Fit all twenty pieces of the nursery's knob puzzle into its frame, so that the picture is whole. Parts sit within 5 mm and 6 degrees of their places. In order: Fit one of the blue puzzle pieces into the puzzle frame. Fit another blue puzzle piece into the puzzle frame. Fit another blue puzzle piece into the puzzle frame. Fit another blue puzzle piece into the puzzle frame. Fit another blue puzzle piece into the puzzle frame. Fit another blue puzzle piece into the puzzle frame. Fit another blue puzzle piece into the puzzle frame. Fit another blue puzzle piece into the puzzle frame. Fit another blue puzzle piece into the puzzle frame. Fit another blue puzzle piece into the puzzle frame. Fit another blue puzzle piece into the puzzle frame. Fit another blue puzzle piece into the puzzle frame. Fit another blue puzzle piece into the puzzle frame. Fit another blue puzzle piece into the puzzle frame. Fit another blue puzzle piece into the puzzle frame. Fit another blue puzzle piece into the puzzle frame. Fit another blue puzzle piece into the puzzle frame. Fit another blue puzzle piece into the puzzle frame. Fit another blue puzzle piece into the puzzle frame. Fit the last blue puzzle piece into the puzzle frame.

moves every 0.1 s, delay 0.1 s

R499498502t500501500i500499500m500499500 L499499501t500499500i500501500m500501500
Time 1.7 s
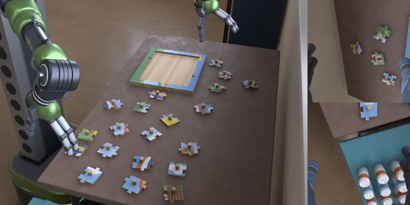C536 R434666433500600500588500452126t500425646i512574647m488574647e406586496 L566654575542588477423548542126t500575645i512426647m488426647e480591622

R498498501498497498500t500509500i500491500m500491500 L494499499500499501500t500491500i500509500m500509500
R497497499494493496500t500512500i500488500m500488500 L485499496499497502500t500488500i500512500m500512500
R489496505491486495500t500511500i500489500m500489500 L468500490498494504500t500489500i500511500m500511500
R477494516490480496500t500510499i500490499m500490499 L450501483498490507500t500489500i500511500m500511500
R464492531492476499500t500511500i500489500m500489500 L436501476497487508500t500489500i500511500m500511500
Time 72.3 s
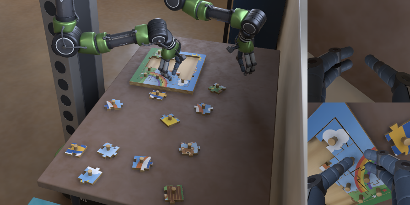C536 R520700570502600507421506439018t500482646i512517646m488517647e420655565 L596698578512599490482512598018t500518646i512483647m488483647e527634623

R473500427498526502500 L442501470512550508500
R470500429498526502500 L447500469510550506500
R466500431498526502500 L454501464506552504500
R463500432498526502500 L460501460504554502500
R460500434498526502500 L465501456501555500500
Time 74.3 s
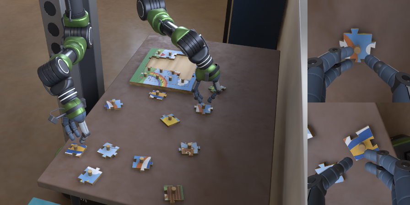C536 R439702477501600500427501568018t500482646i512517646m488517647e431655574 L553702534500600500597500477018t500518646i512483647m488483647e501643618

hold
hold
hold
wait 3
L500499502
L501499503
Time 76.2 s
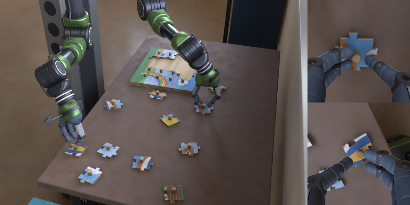C536 R438703476500600500427500569018t500482646i512517646m488517647e431655574 L554710535500600500597500477018t500518646i512483647m488483647e502643617

L499500502t500495500i500505500m500505500
Lt500494500i500506500m500506500
hold
Lt500494500i500506500m500506500
Lt500494500i500506500m500506500
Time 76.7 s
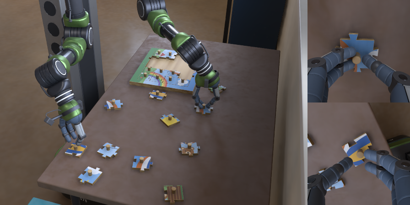C536 R438703476500600500427500569018t500482646i512517646m488517647e431655574 L554710535500600500597500477007t500513646i512488647m488488647e501643618

Lt500498499i500501499m500502499
Li500501499
hold
hold
hold
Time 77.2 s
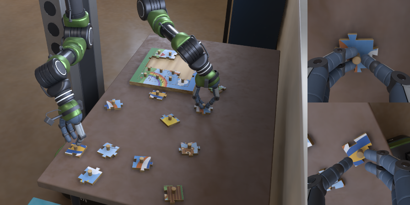C536 R438703476500600500427500569018t500482646i512517646m488517647e431655574 L554710535500600500597500477005t500512646i512490647m488489647e501643618

L500488501
L500477501
L500468503500497500500
L501467506500491500500
L503476512500479500500
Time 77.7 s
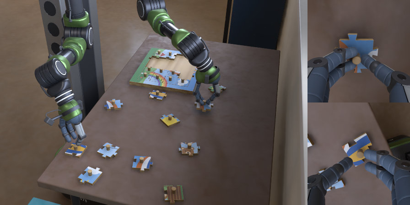C536 R438703476500600500427500569018t500482646i512517646m488517647e431655574 L554703536500600500598500479005t500512645i512490647m488489647e501643618

L505487518500467500500
L506496523500456500500
L507499526500450500500
L506499527500447500500
L505499528501446500500
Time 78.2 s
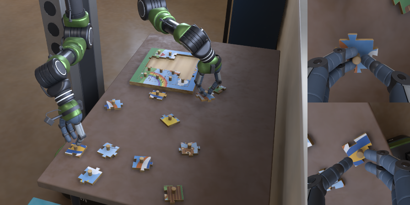C536 R438703476500600500427500569018t500482646i512517646m488517647e431655574 L556698543500600499595500533005t500512645i512490647m488489647e503641616

L503499527501446500500
L504498525500446500500
L512497513493451498500
L522494501486455495500
L528494492480456493500
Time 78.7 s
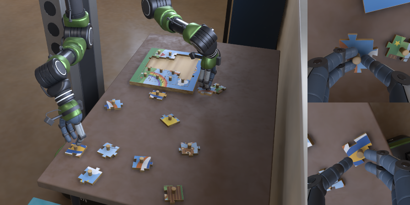C536 R438703476500600500427500569018t500482646i512517646m488517647e431655574 L559698552502600496545503589005t500512645i512490647m488489647e509639614

L529493490477454494500
L526493491475450496500
L521493495474445500500
L514494502475440505500
L506496509476436511500
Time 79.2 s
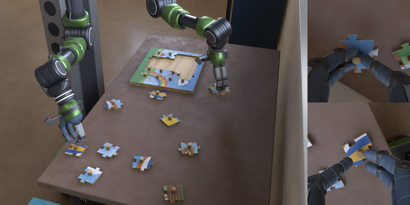C536 R438703476500600500427500569018t500482646i512517646m488517647e431655574 L570695547521593470477534591005t500512645i512490647m488489647e513640619

L497498517481434516500
L487500526485433521500
L478501535491436525500
L471503543496440527500
L465504549501446527500
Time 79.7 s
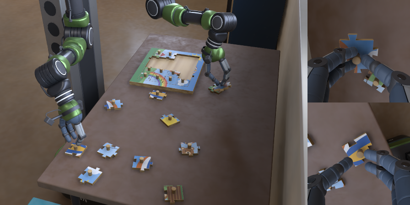C536 R438703476500600500427500569018t500482646i512517646m488517647e431655574 L566695558525594475405529515005t500512645i512490647m488489647e510647632

L461505554506451525500
L457506559510456523500
L456506560512459520500
L460504553509458515500
L467502542506454509500
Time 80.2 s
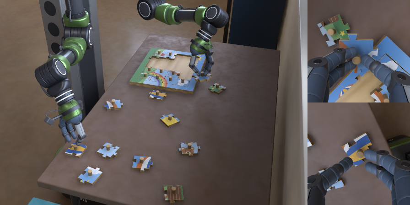C536 R438703476500600500427500569018t500482646i512517646m488517647e431655574 L550698580505600495409503458005t500512645i512490647m488489647e497654648

L473501531503452505500
L478501523501452502500
L483505516500461501500
L489511511500472500500
L494515506500484500500
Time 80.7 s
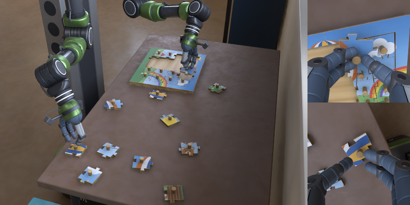C536 R438703476500600500427500569018t500482646i512517646m488517647e431655574 L540699592500600500453500412005t500512645i512490647m488489647e481656662

L497516504
L498511502
hold
hold
hold
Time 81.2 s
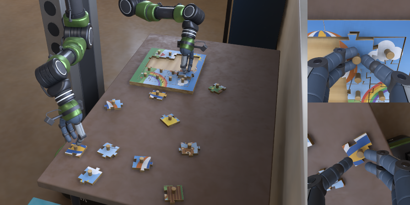C536 R438703476500600500427500569018t500482646i512517646m488517647e431655574 L539704593500600500462500407005t500512645i512490647m488489647e479656664

R499506501 L500501501497500499500
R498513501 L500503501495499499500
R498518501 L499504501495499499500
R499519501t500505500i500496500m500495500 L499505501497500500500
R499514501m500494500 L499505501
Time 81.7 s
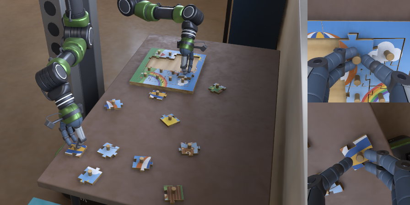C536 R437708476500600500427500569017t500482646i512516646m488516647e431655574 L539705593501600496463496407005t500512645i512490647m488489647e478656665

Rt500506500i500495500m500494500 L499505501
Rt500506500i500495500m500494500
Rt500506499i500495500m500494499
Rt500500499i500495500m500499499
Rt500501499i500500499m500498499
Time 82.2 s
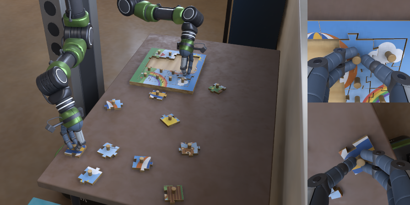C536 R437710476500600500427500569005t500489646i512511647m488510647e431655574 L539707593500600495462496407005t500512645i512490647m488489647e478656665

Ri500500499
hold
hold
R500488501 L499502500500500499500
R501477500 L499504500501499498500
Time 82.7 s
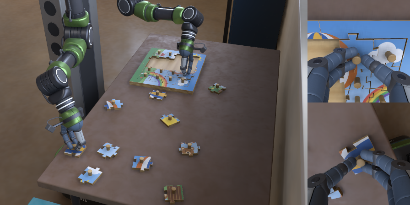C536 R437709476500600500427500569005t500488645i512511646m488510647e431655574 L539707593501600495462496407005t500512645i512490647m488489647e478656665

R505468498500496500500 Lt500499500m500501500
R511467495500491500500 Lt500501500i500499500m500499500
R527476488500478500500 Lt500502500i500497500m500498500
R543487483500466500500 L500497500t500504500i500496500m500496500
R558496482500455500500 L500488500t500505500i500495500m500495500
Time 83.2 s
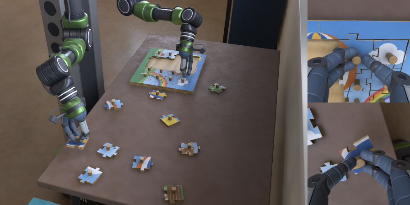C536 R445698473500600500415500552005t500488645i512511646m488510647e430656567 L539708593502600496463497407009t500514646i512488647m488488647e477656665

R566498484500449500500 L500478501i500495500m500495500
R570499490500446500500 L500471506500499500500t500503500
R570498497500445499500 L502471515500498500500
R569498504501444499500 L504479533500495501500
R567498510501444499500 L507489551501492501500
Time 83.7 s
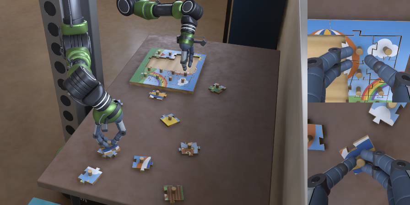C536 R474698468499600500403499477005t500488645i512511646m488510647e435654547 L540698597502600496465497406018t500518646i512483647m488483647e476655666

R565499516501444499500 L510496566501490501500
R564498519499445499500 L511499574501488501500
R568497516495449497500 L512500579501487501500
R574495511491453494500 L512500580502487501500
R578495509487455492500 L512500580502487501500
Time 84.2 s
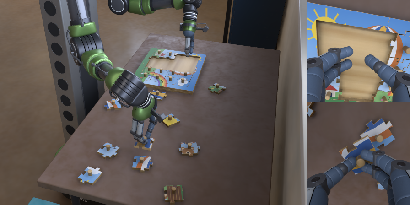C536 R503698474503600495447497415005t500488645i512511646m488510647e448650535 L545697627501600497482497402018t500518646i512483647m488483647e465654665

R579494511485455491500 L512500580502487501500
R577494516483453492500 L512500579502488500500
R574494521482451493500 L511500575503488500500
R570494526481448495500 L508500560503491500500
R566495531480445497500 L505500543502493501500
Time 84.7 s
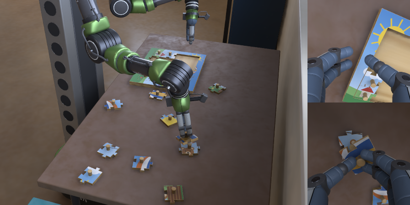C536 R536696479522595479512476404005t500488645i512511646m488510647e463644533 L550697658501600499499499400018t500518646i512483647m488483647e466654658

R559495536479441499500 L503500525
R552497541479437502500
R544497547480435505500
R536499553482434509500
R527500558484435512500
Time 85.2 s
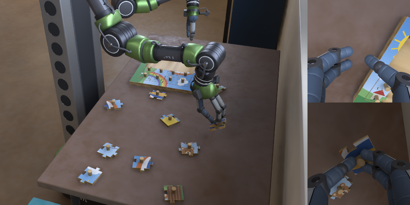C536 R559695497538590480581457460005t500488645i512511646m488510647e475641541 L551697664500600500502500400018t500518646i512483647m488483647e469655657

R519501563486436515500
R510502567488439518500
R503502570490442519500
R495503573493446520500
R489504574495449520500
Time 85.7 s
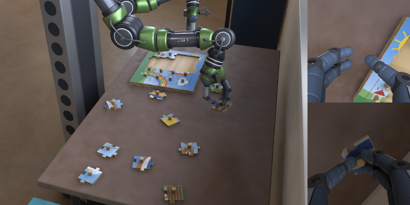C536 R564696525525597495586480547005t500488645i512511646m488510647e480641554 L551697664500600500502500400018t500518646i512483647m488483647e469655658

R483505575497452519500
R480505575498454518500
R481504575498453515500
R485502574498451511500
R489501574499449506500
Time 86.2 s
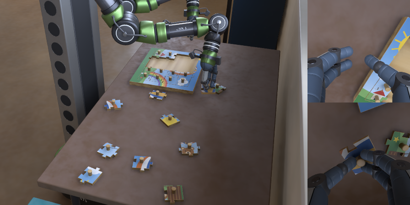C536 R557698558502600500537499593005t500488645i512511646m488510647e476644567 L551697664500600500502500400018t500518646i512483647m488483647e469655658

R491500574500447502500
R488500575500446500500
R483499575500445500500
R477499574500446500500
R474500570501449500500
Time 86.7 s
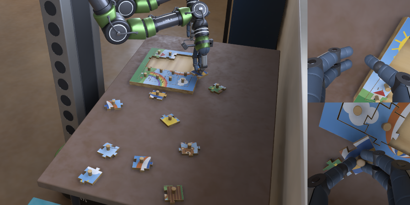C536 R552698590500600499460501592005t500488645i512511646m488510647e464649576 L551697664500600500502500400018t500518646i512483647m488483647e469655658

R475505555501459500500
R480511538501471500500
R487515520501484500500
R494515509
R497511503
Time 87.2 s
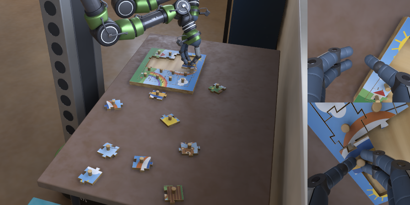C536 R545702606500600499426500568005t500488645i512511646m488510647e455651577 L551697664500600500502500400018t500518646i512483647m488483647e469655658

hold
hold
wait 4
R499499499 L498499499
L498499498
R499499499
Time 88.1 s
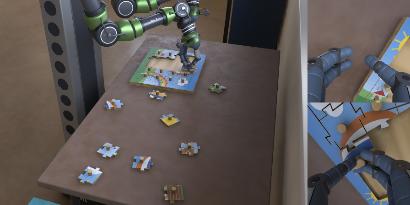C536 R544704606500600500426500568005t500488645i512511646m488510647e455651577 L551697664500600500502500400018t500518646i512483647m488483647e469655658

hold
hold
R498500500498498498500
R498500501496497497500
R497501501496497497500
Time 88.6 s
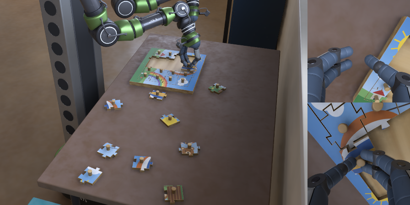C536 R544704606502600497425503566005t500488645i512511646m488510647e454652577 L551697664500600500502500400018t500518646i512483647m488483647e469655658

R498502501
R498504500
R499504500
R499504499
R499504499
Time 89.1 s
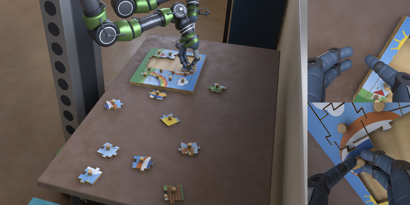C536 R544706606503600496424505565005t500488645i512511646m488510647e454652577 L551697664500600500502500400018t500518646i512483647m488483647e469655658

L499499500
hold
R498500500
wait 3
R499502499500501500500
R499503499m500499500
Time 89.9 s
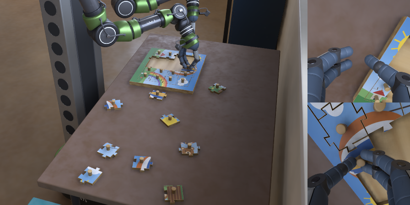C536 R544706606503600496424505565005t500488645i512511646m488510647e454652577 L551697664500600500502500400018t500518646i512483647m488483647e469655658

R499503499499501499500t500501500
Rt500499500i500501500m500501500
Rt500497500i500502500m500502500
R499500500t500496500i500504500m500504500
Rt500495500i500505500m500505500
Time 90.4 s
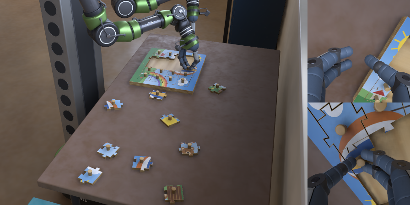C536 R544708606503600495425506566008t500487646i512513646m488511647e454652577 L551697664500600500502500400018t500518646i512483647m488483647e469655658

Rt500496500i500505500m500506500
Ri500502500
Ri500501500m500502499
hold
hold
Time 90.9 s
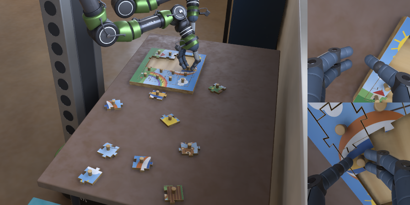C536 R544708606503600495425506566018t500482646i512517646m488517646e454652577 L551697664500600500502500400018t500518646i512483647m488483647e469655658

R499499499
R499497499
R499491499
R499484499 L499500498
R498479494501503500500 L498500491
R498479486501506500500 L497500479500501500500
R496485467501514500500 L495500459500503500500
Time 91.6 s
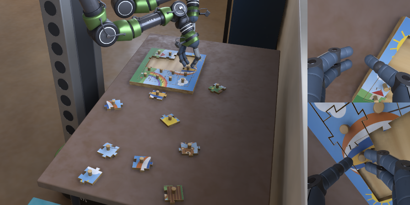C536 R544702604503600496427505568018t500482646i512517646m488517646e454652577 L551697661500600500502500400018t500518646i512483647m488483647e468655658

R495492449501522499500 L493500442500504499500
R494497433501529499500 L490501429500505499500
R493499424501533499500 L487501423500505499500
R492499420501535500500 L483501421499505500500
R492499419501536500500 L480501422499505500500
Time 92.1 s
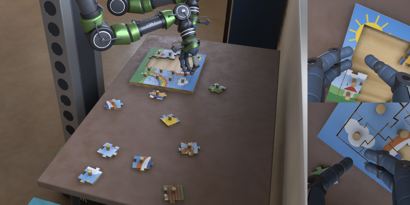C536 R542700577503600497459504591018t500482646i512517646m488517646e451653570 L547698633500600501495501400018t500518646i512483647m488483647e464654665

R493499419501536500500 L476502423498505500500
R493500419501536499500 L474502424499505500500
R493500418501535499500 L471501425499505500500
R492500418501535500500 L468501426499505500500
R492499418500535500500 L465501428498505500500
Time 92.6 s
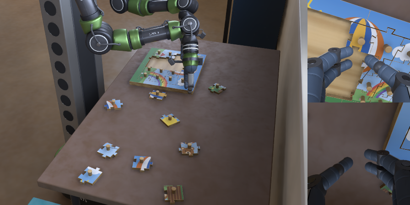C536 R539700543502600499511501599018t500482646i512517646m488517646e454653563 L536699601500600502488502401018t500518646i512483647m488483647e470655670

R493499419500536500500 L462501429498505500500
R493499419500536500500 L459502430498505500500
R493499419501536500500 L456502431499505500500
R493499419501535501500 L454504434499505500500
R493499419500535501500 L454506439499505500500
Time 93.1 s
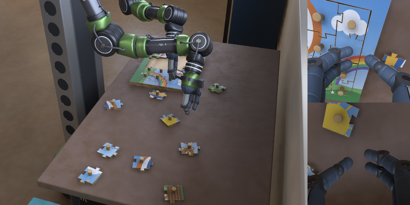C536 R536700508501600500559499581018t500482646i512517646m488517646e464649552 L519700572500600501481501402018t500518646i512483647m488483647e481656664

R492501421500534501500 L462507452499504500500
R493503426500533500500 L472507466499503501500
R493505441500526500500 L484504482
R495505459499519500500 L492502492
R497503478499510500500
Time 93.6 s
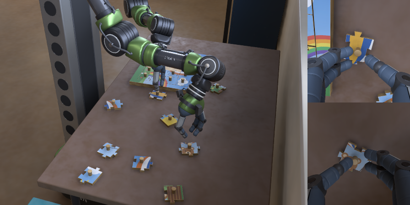C536 R533702479500600501588500548018t500482646i512517646m488517646e476639535 L508703558500600501477501403018t500518646i512483647m488483647e484656656

hold
hold
hold
R500499501500500500500
hold
hold
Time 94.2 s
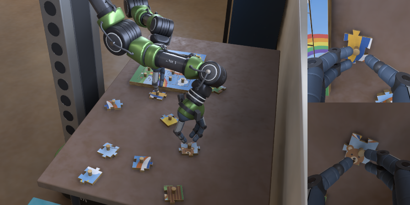C536 R533702477500600500589500545018t500482646i512517646m488517646e477637533 L508703558500600500477500403018t500518646i512483647m488483647e484656656

hold
hold
R499499503 L500499502
hold
hold
hold
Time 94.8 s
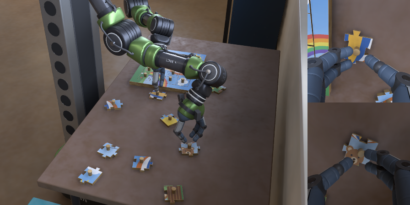C536 R533702477500600500589500545018t500482646i512517646m488517646e477637533 L508703558500600500477500403018t500518646i512483647m488483647e484656657

R500499501
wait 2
L499507502
L499514502
L499519502
L500519501
L500514501
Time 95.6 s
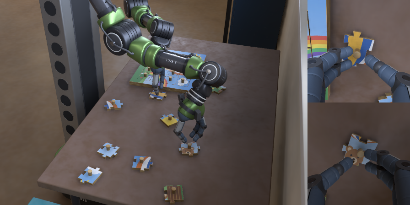C536 R533702477500600500589500545018t500482646i512517646m488517646e477637533 L508707559500600500477500403018t500518646i512483647m488483647e483656657

hold
hold
Lt500495500i500505500m500505500
Li500506500
Lt500495500m500505500
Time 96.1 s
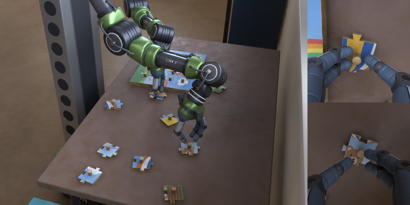C536 R533702477500600500589500545018t500482646i512517646m488517646e477637533 L508710559500600500477500403015t500516646i512484647m488484647e483656657

Lt500495500i500506500m500506500
Lt500495500i500506500m500505500
Lt500499500i500506500m500503500
Lt500498499i500502499m500502499
hold
